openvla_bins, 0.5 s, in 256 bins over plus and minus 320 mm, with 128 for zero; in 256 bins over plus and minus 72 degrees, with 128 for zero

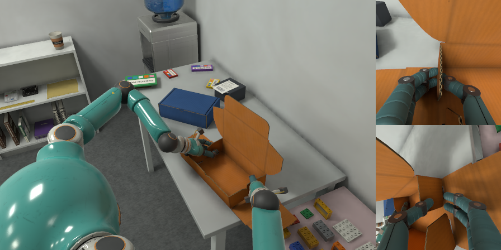R 231 224 1010, 12 7 99, 29 95 -10, 19, tips 0 -18 145, 12 18 147, -12 18 146. L 108 103 1207, 76 17 62, 47 50 -72, 0, tips 0 8 145, 12 -7 146, -12 -7 146. Base. Camera 855, -4 -79 -62

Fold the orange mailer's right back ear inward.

126 115 145 137 128 108 43 128 128 128 128 128 128 128 128 128 128 128 128 128 128 128 0 128 128 128 128 128 128 128 128 128 128 128 128
